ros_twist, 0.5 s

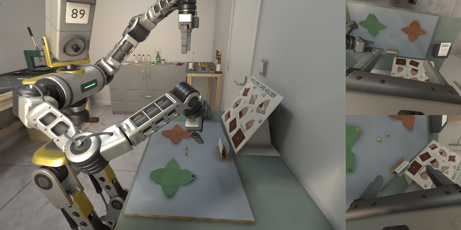R 571 -57 181, 23 65 -73, 2 74 67, 110. L 488 100 434, 0 0 -100, 0 100 0, 110. Base. Camera 581 -729 494, -16 91 -38, 98 17 0

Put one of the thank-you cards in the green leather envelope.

right_twist: {linear: {x: 0.009, y: 0.116, z: -0.064}, angular: {x: -0.78, y: -0.22, z: 0.09}}
right_gripper: {position: 0.110}
left_twist: {linear: {x: 0.000, y: 0.000, z: 0.000}, angular: {x: 0.00, y: 0.00, z: 0.00}}
left_gripper: {position: 0.110}
cmd_vel: {linear: {x: 0.000, y: 0.000}, angular: {z: 0.000}}
